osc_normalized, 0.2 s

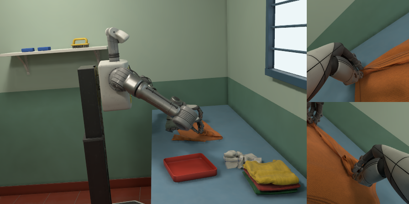R 555 3 837, 38 10 -92, 89 23 39, 0, tips 18 47 133, 26 60 135, 6 58 134, -12 54 131. L 646 298 832, 39 2 -92, -92 -4 -39, 0, tips 18 -46 133, 25 -61 135, 7 -62 136, -11 -56 131. Base. Camera 42 -1830 1482, 12 97 -22, 99 -14 -7

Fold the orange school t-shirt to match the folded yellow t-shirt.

[0.000, 0.000, 0.000, 0.000, 0.000, 0.000, 1.00, 0.000, 0.000, 0.000, 0.000, 0.000, 0.000, 0.000, 0.000, 0.000, 0.000, 0.000, 0.000, -0.016, 0.000, -0.002, 0.000, 0.000, 0.000, 0.99, 0.000, 0.000, 0.000, 0.000, 0.000, 0.000, 0.000, 0.000, 0.000, 0.000, 0.000, 0.000, 0.000, 0.000, 0.000]
